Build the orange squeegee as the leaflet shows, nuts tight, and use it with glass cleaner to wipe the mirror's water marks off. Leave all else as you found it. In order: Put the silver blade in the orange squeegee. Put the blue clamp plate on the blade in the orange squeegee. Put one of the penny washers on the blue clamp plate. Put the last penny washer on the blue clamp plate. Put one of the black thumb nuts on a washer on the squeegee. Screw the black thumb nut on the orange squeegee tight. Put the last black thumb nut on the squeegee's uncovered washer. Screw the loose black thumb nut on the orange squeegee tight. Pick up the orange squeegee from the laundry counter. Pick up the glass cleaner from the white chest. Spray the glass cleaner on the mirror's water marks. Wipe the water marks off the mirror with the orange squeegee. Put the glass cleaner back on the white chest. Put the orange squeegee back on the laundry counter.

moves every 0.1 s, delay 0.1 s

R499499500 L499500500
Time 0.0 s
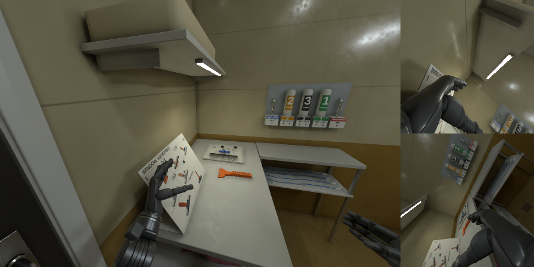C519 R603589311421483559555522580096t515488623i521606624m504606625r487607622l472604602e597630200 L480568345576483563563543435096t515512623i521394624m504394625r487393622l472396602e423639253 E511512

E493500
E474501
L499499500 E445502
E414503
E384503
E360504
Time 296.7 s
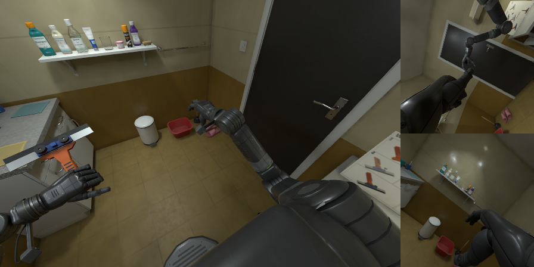C543 R500594375471582549458443570080t515499624i524594626m507594626r490540566l479539560e575617299 L415611310529567568427561471000t569407579i522453575m505460569r488460570l471450579e393613199 E474543

E608464
E632456
E652450
E666445
E673443
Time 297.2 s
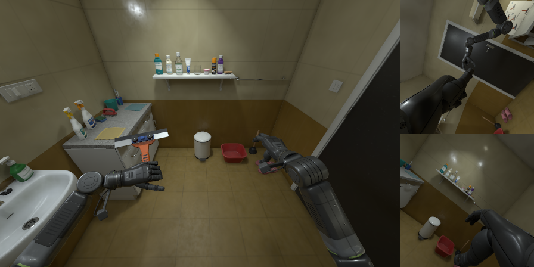C532 R586598345505582557507443582080t515499624i524594626m507594626r490540566l479539560e602622240 L478616341564567538424561520000t569407579i522453575m505460569r488460570l471450579e396618265 E509531

E673442
E666445
E653449
E633456
E609464
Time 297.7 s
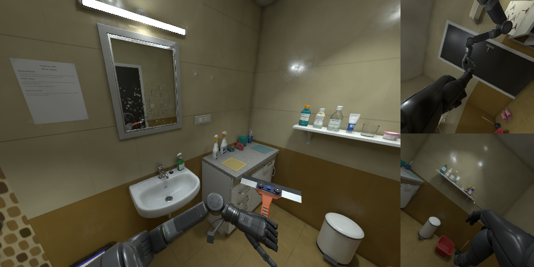C516 R644605245544582536564443552080t515499624i524594626m507594626r490540566l479539560e580628160 L567622320572567481462562569000t569407579i522453575m505460569r488460570l471450579e455624326 E556516

E580473
E549484
hold
hold
hold
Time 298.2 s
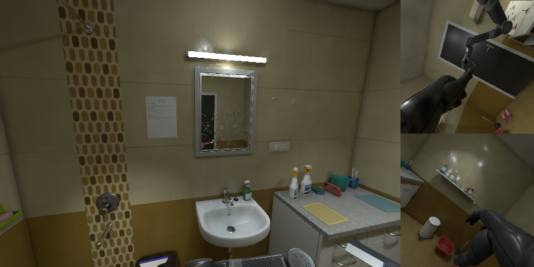C508 R640608184555582515579443521080t515499624i524594626m507594626r490540566l479539560e546632133 L600626284558567453493562579000t569407579i522453575m505460569r488460570l471450579e500628335 E579508

hold
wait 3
B501499502
B503498506
B506496512
B508495517
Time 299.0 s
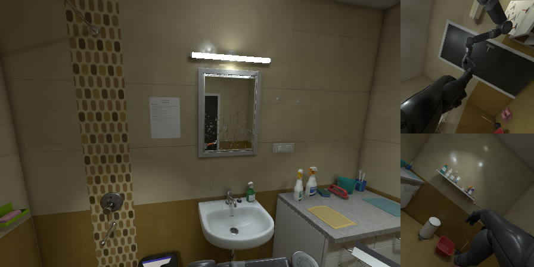C508 R639608182555582514579443521080t515499624i524594626m507594626r490540566l479539560e547632133 L601625283557567452494562579000t569407579i522453575m505460569r488460570l471450579e502628335 E580508

B510493522
B513491527
B516490532
B518489536
B520487541
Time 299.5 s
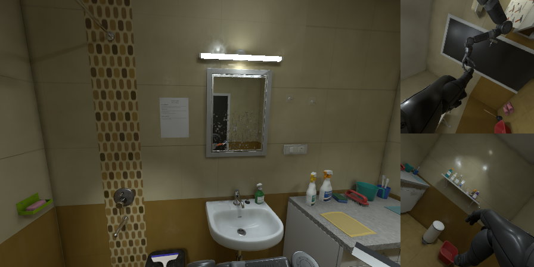C508 R639608183555582514579443521080t515499624i524594626m507594626r490540566l479539560e548632133 L601625283557567452494561579000t569407579i522453575m505460569r488460570l471450579e501628335 E580508

B522485546
B524484550
B526484554
B528483558
B531481562
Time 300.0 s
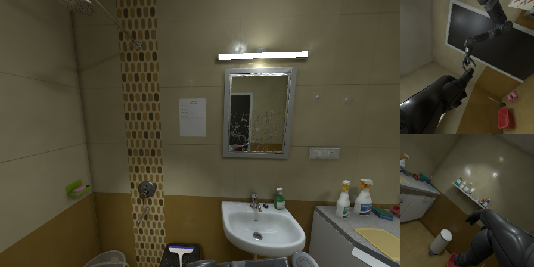C508 R639608183555582514579443520080t515499624i524594626m507594626r490540566l479539560e546632133 L601625283557567452494561579000t569407579i522453575m505460569r488460570l471450579e502628336 E580508

B533480566
B534479569
B537478574
Li500501496 B540477578
B539476578
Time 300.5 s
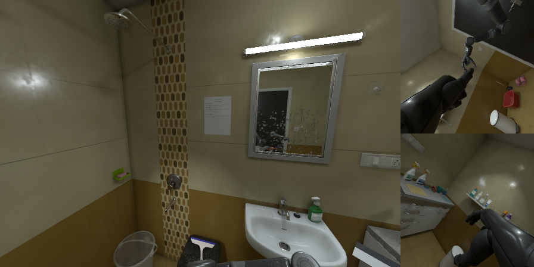C509 R638608180555582514580443521080t515499624i524594626m507594626r490540566l479539560e541632126 L599626280557567452493562578000t569407579i522453575m505460569r488460570l471450579e498627330 E580508

B538475580
B539476582
B542476584
B544476587
Lr500500496 B546473586
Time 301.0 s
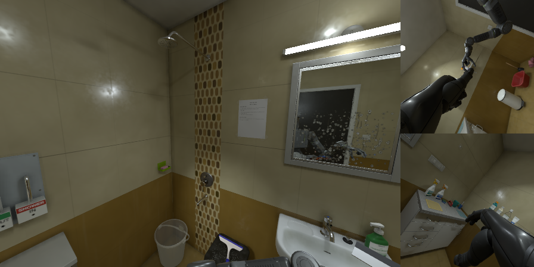C508 R638609184555582515580443520080t515499624i524594626m507594626r490540566l479539560e548632136 L600626284557567453493561579000t569407579i522454575m505460569r488460570l471450579e497628337 E580508

B546473589
B544474589
B543476590
B543475590
B544474589
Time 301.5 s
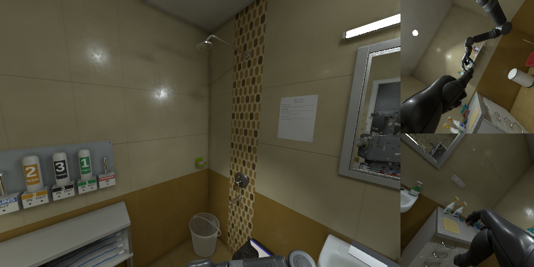C508 R639607183556582514579442521080t515499624i524594626m507594626r490540566l479539560e547632132 L600625283558566452494562578000t569407579i522454575m505460569r488460569l471450579e502627335 E580508

B545473590
B545474589
B543475587
B543475587
B542476585
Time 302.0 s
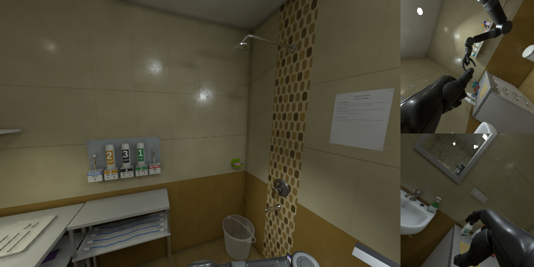C508 R639608183555582514580443520080t515499624i524594626m507594626r490540566l479539560e545632134 L600626283557567453494561579000t569407579i522454575m505460569r489460569l471450579e501628336 E580508

B541476582
B540476581
B538477578
B537477575
B536478573
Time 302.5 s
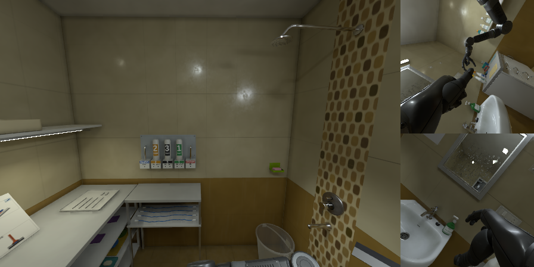C508 R639608183555582514580443520080t515499624i524594626m507594626r490540566l479539560e545632134 L600626283557567453494561579000t569407579i522454575m505460569r489460569l471450579e501628336 E580508

B535479570
B533480566
B531481563
B529482560
B527483555
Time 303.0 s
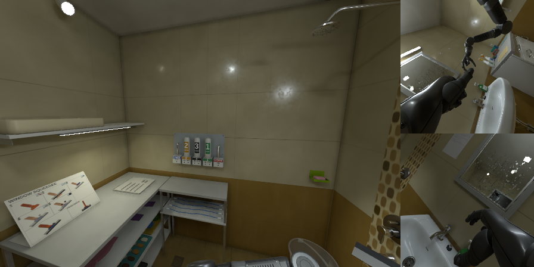C508 R639608183555582514580443521080t515499624i524594626m507594626r490540566l479539560e549632133 L600626283557567452494561579000t569407579i522454575m505460569r489460569l471450579e500628335 E580508

B524484550
B522486546
B520487542
B518488537
B516490532
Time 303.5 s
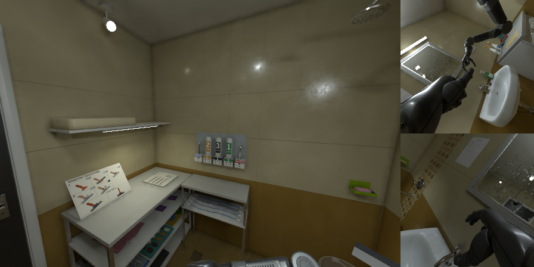C508 R639608183555582514580443521080t515499624i524594626m507594626r490540566l479539560e547632133 L600626283557567452494561579000t569407579i522454575m505460569r489460569l471450579e501628335 E580508

B514492527
B511493523
B508494518
B505496512
B503497507
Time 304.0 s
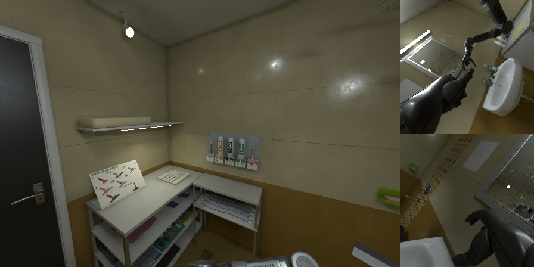C508 R639608183555582514580443521080t515499624i524594626m507594626r490540566l479539560e545632133 L600626283557567452494562579000t569407579i522454575m505460569r489460569l471450579e501628335 E580508

hold
hold
hold
hold
hold
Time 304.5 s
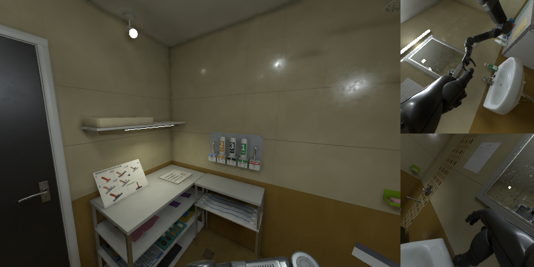C508 R639608183555582514580443521080t515499624i524594626m507594626r490540566l479539560e545632133 L600626283557567452494561579000t569407579i522454575m505460569r489460569l471450579e501628336 E580508

hold
E493500
E476500
E452500
E424500
E397501
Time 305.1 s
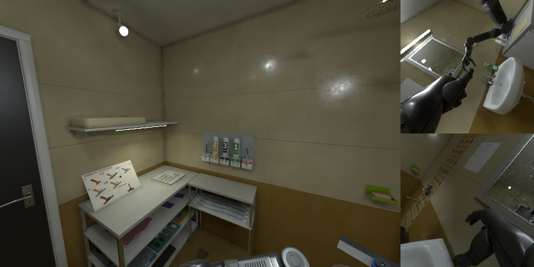C508 R642608193554582518578443527080t515499624i524594626m507594626r490540566l479539560e552632137 L596626290561567457488562578000t569407579i522454575m505460569r489460569l471450579e493628335 E576508

E373501
E353502
E337502
E326502
E321502
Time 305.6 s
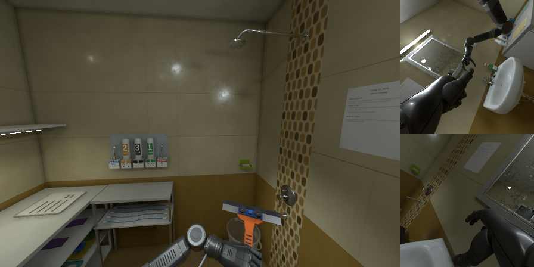C508 R632608288531582548545443569080t515499624i524594626m507594626r490540566l479539560e595632188 L535625336574567503442562554000t569407579i522454575m505460569r489460569l471450579e427628308 E538508

E320502
E325502
E335501
E351501
E372501
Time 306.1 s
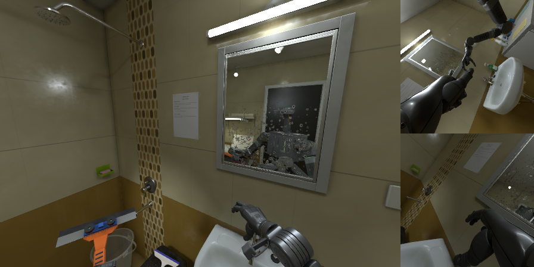C509 R516608371476582552465443574080t515499624i524594626m507594626r490540566l479539560e582631287 L424625315536567565424562479000t569407579i522454575m505460569r489460569l471450579e390627207 E480509

E397501
E424501
E454501
hold
hold
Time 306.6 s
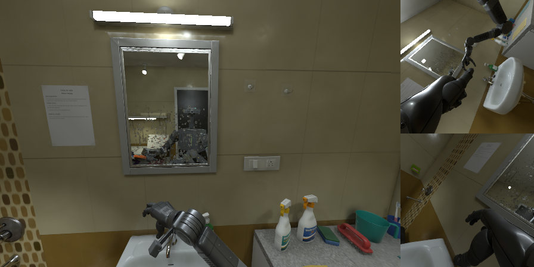C509 R448608363455582535435443551080t515499624i524594626m507594626r490540566l479539560e545631318 L392625271503567574441561447000t569407579i522454575m505460569r489460569l471450579e410627160 E453509

hold
hold
hold
hold
R515499503499507503500t500502500i500499500m500499500
R530498507499514506500t500506500i500494500m500496500
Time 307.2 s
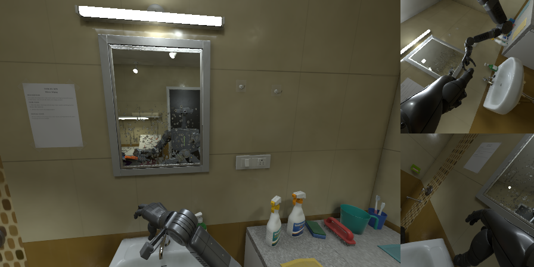C509 R448608362455582536437442552080t515500624i524594626m507594626r490540566l479539560e544632317 L391625269502567574442562446000t569407579i522454575m505460569r489460569l471450579e412627159 E452509

R538498508499518508500i500496500
R538498508498519508500t500505500i500496500m500495500
R538499508498519508500t500504500i500496500m500495500
R537499509498519507500m500495500
R537499509498518507500t500501500i500501500m500499500
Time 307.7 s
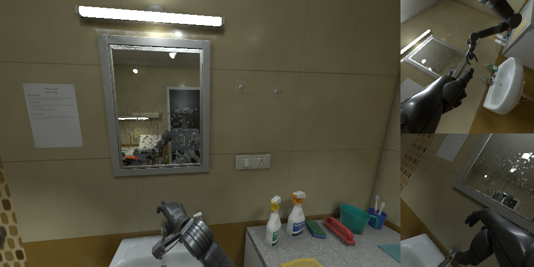C509 R467607367457577548466437570065t515507624i524587626m507587626r490540566l479539560e548639304 L391625269502567574442562446000t569407579i522454575m505460569r489460569l471450579e411627159 E452509

R537498509498519507500t500510500i500497500m500496499r500500499l500500499
R537498509499519507500t500501500i500498500m500499500r500501500l501500500
R536498509499519508500t500506500i500497500m500496500r500500499l500500499
R536499509498519508500t500496500i500500499m500501500r500500501l500500501
R536499509498518507500
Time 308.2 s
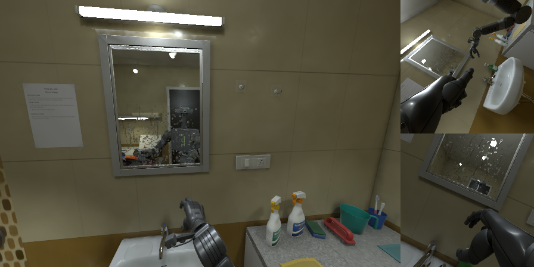C509 R485606372463573558496437577057t515512624i524585626m507584625r490540566l479539559e547643293 L391625269502567574442562446000t569407579i522454575m505460569r489460569l471450579e411627159 E452509

R537498509498518507500i500501500
R536498510498519507500e491504491
R536498510498519508500e500500498
R536498510499519508500e503499502
R537498510499519507500
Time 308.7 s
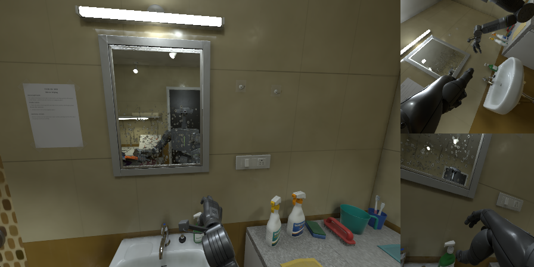C509 R504605377474571566530441575062t515509624i524586625m507585625r490540566l478539560e544646288 L391625269502567574442562446000t569407579i522454575m505460569r489460569l471450579e411627159 E452509

R537498510498519507500
R536498510498518507500e477502500
R535499510498518508500e477501503
R535499510498519508500e481499508
R536498510498519507500
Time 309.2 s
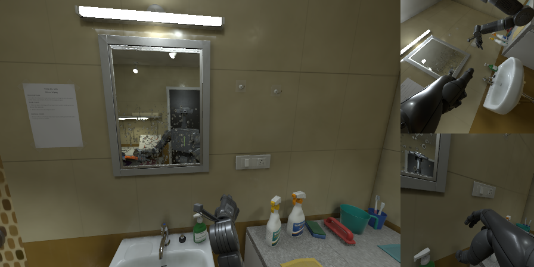C509 R525605382488570570564451560062t515509624i524586625m507586625r490540566l478539560e535646289 L391625269502567574442562446000t569407579i522454575m505460569r489460569l471450579e411627159 E452509

R537497510498519507500
R536497510498518507500
R536498510498518507500
R536498510499519507500
R536497510499519508500e493491523
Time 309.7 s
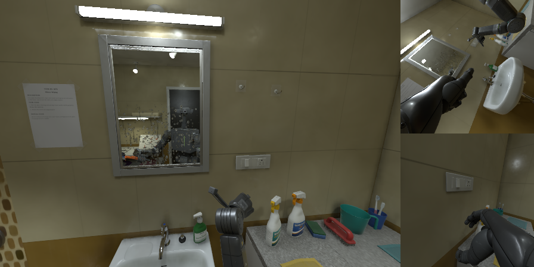C509 R543604387500572570584462539062t515509624i524586625m507586625r490540567l478539560e529644296 L391625269502567574442561446000t569407579i522454575m505460569r489460569l471450579e411627159 E452509

R536497510498519508500
R537497510498519507500
R537498511498519507500
R536498510498518507500
R536497510498518508500e502483528
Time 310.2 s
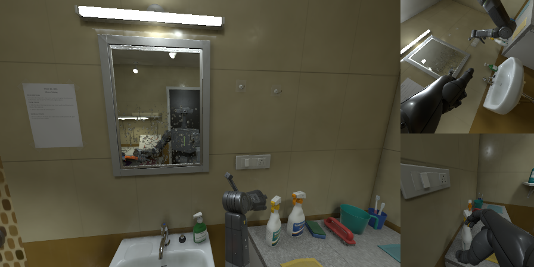C509 R564603392514575565597476506062t515509624i524586625m507586625r490540567l478539560e526636312 L391625269502567574442561446000t569407579i522454575m505460569r489460569l471450579e411627159 E452509

R536497510498519508500e505481529
R537497510499519507500
R536497510499518507500
R537497510498518508500
R536496510498518508500
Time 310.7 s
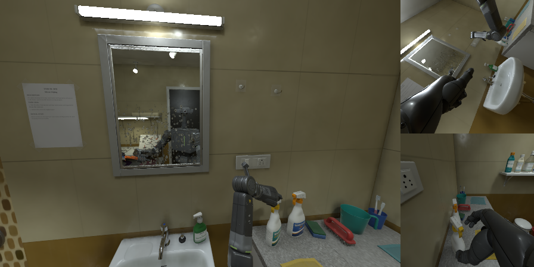C509 R582602397523579557597489477062t515509624i524586625m507586625r490540567l478539560e528628324 L391625269502567574442561446000t569407579i522454575m505460569r489460569l471450579e411627159 E452509

R536496510498519507500
R536497510499518507500
R533497509499516506500
R520497504499510504500
R507498500
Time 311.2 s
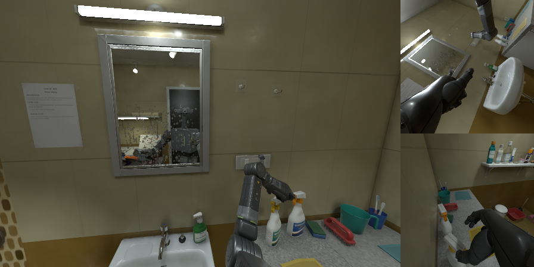C509 R600602401528584547586500449062t515509624i524586625m507586625r490540567l478539560e534613337 L391625269502567574442561446000t569407579i522454575m505460569r489460569l471450579e411627158 E452509

hold
hold
hold
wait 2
R499498499
hold
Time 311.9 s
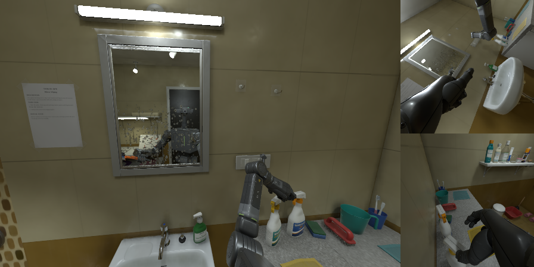C509 R600602401528584546585500448062t515509624i524586625m507586625r490540567l478539560e535611338 L391625269502567574442561446000t569407579i522454575m505460569r489460569l471450579e411627158 E452509

hold
hold
R496506504501501500500
R493513509501502500500
R494514510
R498511507
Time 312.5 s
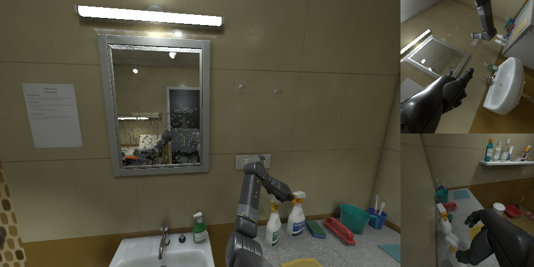C509 R599604403529584546585500447062t515509624i524586625m507586625r490540567l478539560e534611338 L391625269502567574442561446000t569407579i522454575m505460569r489460569l471450579e411627159 E452509

R501510505
R503510505
R504509505
R504508505
R503509504
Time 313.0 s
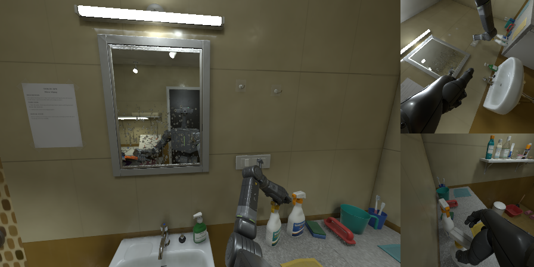C509 R600610407529584546584500446062t515509624i524586625m507586625r490540567l478539560e534612338 L391625269502567574442561446000t569407579i522454575m505460569r489460569l471450579e411627158 E452509

R503508504
R502505502
hold
hold
Rt500503500i500497500m500497500
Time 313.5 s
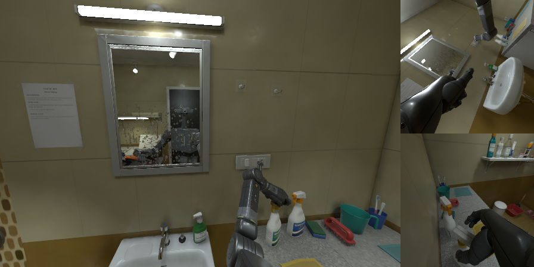C509 R601614409529584546584500446062t515509624i524586625m507586625r490540567l478539560e535612337 L391625269502567574442561446000t569407579i522454575m505460569r489460569l471450579e411627158 E452509

Rt500505500i500495500m500495500
Rt500505500
Rt500505500i500495500m500495500
Rt500504500i500495500m500495500
Rt500504500i500495500m500495500
Rt500504500i500495500m500495500
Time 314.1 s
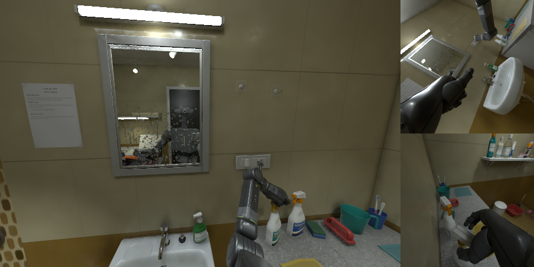C509 R601614409529584546584500446047t515515624i524578625m507578625r490540567l478539560e535612337 L391625269502567574442561446000t569407579i522454575m505460569r489460569l471450579e411627158 E452509

Rt500504500i500495500m500495500
Rt500504500i500495500m500495500
Rt500504500i500495500m500495500
Rt500504500i500495500m500495500
Rt500504500i500494500m500495500
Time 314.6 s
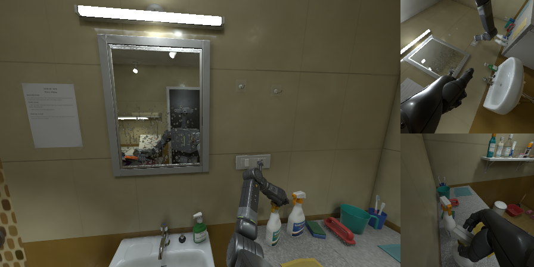C509 R601614409529584546584500447036t515521624i524571626m507571625r490540567l478539560e535612337 L391625269502567574442561446000t569407579i522454575m505460569r489460569l471450579e411627158 E452509

Rt500504500i500500499m500495500
Rt500505500i500501500m500495500
Rt500505500m500495500
Rt500505500m499500500
Rt500502500m500501500
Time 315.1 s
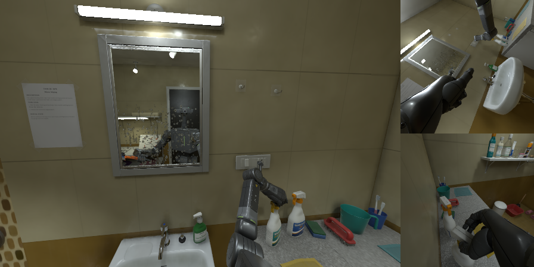C509 R601614409529584546584500446025t516527625i524570626m507564626r490540567l478539560e535612338 L391625269502567574442561446000t569407579i522454575m505460569r489460569l471450579e411627158 E452509

Rt500509498i499495499m500495498r500500499l501500499
Rt501517494i499489497m500488495r500500497l501500497
Rt502524491i498486496m499485494
Rr500500497l501500497
R499498499t502523492r500500497l501500497
Rm499486494r500500497
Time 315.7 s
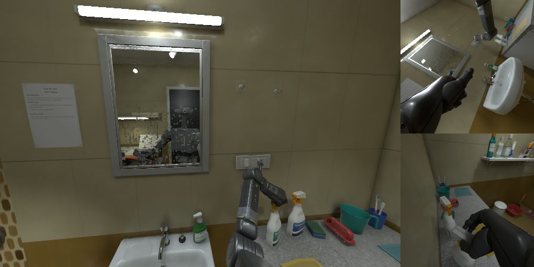C509 R601614409529584546584500446020t515530624i523567625m506563625r490540563l479539557e535612337 L391625269502567574442561446000t569407579i522454575m505460569r489460569l471450579e411627158 E452509

Rr500500497l500500498
Rr500500497l500500498
hold
Rr500501497l500501498
hold
R499498498
hold
Rr499501499l500501499
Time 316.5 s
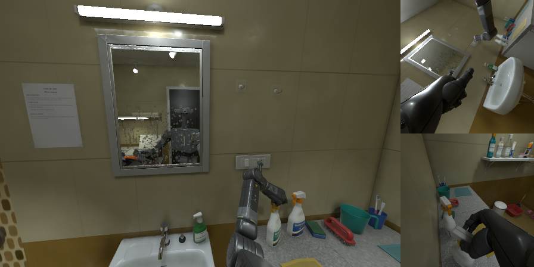C509 R601614409529584546584500446020t515530624i523567625m506563625r491540557l479540552e535612337 L391625269502567574442561446000t569407579i522454575m505460569r489460569l471450579e411627158 E452509

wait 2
R499495499r500502499l500501499
R499492498500499500500e504499501
R500491497500493500500
R502491496501487499500
R501493495501484499500
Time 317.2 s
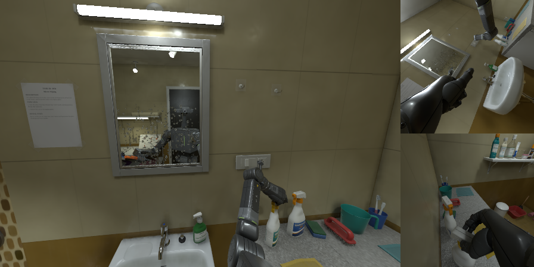C510 R600613408526584548588500452020t514530624i523566625m506563625r490543556l478542550e535613336 L391625269502567574442561446000t569407579i522454575m505460569r489460569l471450579e411627158 E452509

R501494495500484500500
R501495496500484500500
R501493496501484500500
R501495496500484500500t505524491i499490497
R501495496500484500500
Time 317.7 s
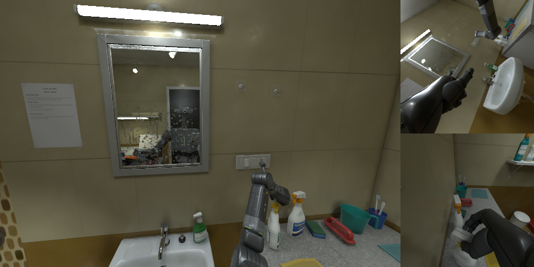C509 R601612407510584554598500482020t513530624i523566625m506563625r490543556l478542550e537619332 L391625269502567574442561446000t569407579i522454575m505460569r489460569l471450579e411627158 E452509

R501496496500484500500
R501496496501484500500
R501496496501484499500
R501496497500484500500e512504494
R501496497500484500500
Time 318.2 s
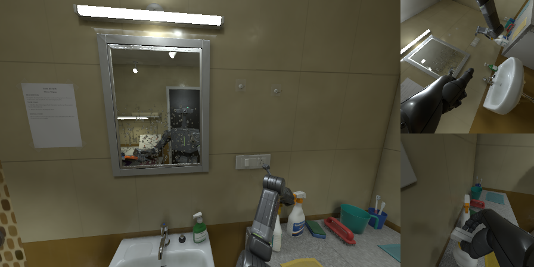C509 R601612407496584555600500509020t513530624i523566625m506563625r490543556l478542550e539621330 L391625269502567574442561446000t569407579i522454575m505460569r489460569l471450579e411627158 E452509

R501496497500484500500
R500496497501484500500
R501495497501484500500
R501496497500484500500t506524491m500485493
R501496498500484500500
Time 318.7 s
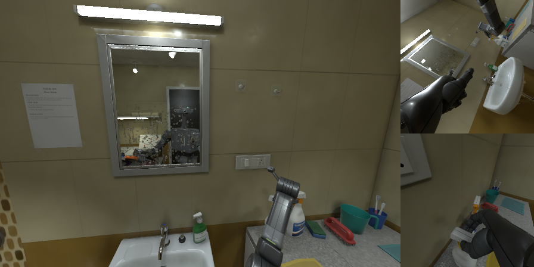C509 R601612406479584550592500540020t513530624i523566625m506563625r490543556l478542550e546622328 L391625269502567574442561446000t569407579i522454575m505460569r489460569l471450579e411627158 E452509

R501496498500484500500
R501496498500484500500
R500497498500484500500
R500496498501483500500
R500496498500483500500
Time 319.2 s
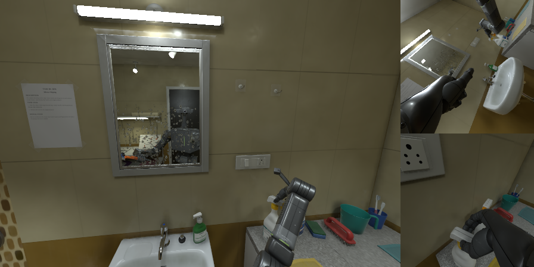C509 R600612405465584542576500565020t514530624i523566625m507563625r490543556l478542550e553620328 L391625269502567574442561446000t569407579i522454575m505460569r489460569l471450579e411627158 E452509

R501496498500484500500
R501497498500486500500
R500498498500488500500
R499500498500493500500
R499504499t504518494i500493498m499488495
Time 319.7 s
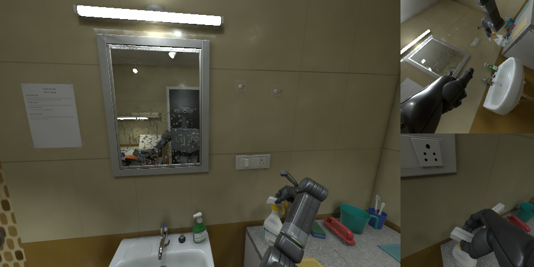C509 R601613405456584532559500580020t514530624i523566625m507563625r490543556l478542550e558617328 L391625269502567574442561446000t569407579i522454575m505460569r489460569l471450579e411627158 E452509

Rt501506499i500498500m500496499
Rt500499500i500501500m500501500
Rt500499500i499501500m500501500
Rt500499500i500502500m500502500
Rt500498500i500503500m500502500
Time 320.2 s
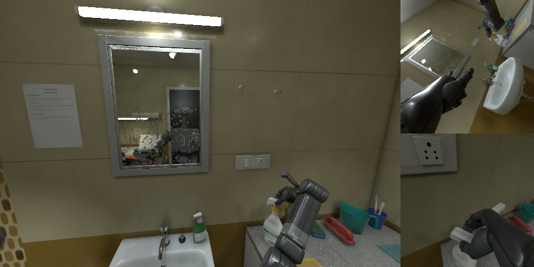C509 R601614405456584533559500580023t514528624i523567625m507565626r490543556l478542550e559617329 L391625269502567574442561446000t569407579i522454575m505460569r489460569l471450579e411627159 E452509

Rt500494500i500506500m500508500r500499501l500499501
Rt500488499i500511500m500512499r500499502l501497503
Rt501482499i500516500m500516499r500498506l500499504
R499499499t501485500i500514500m500513500r500499504l500499503
Rt500492500i500507500l501500506
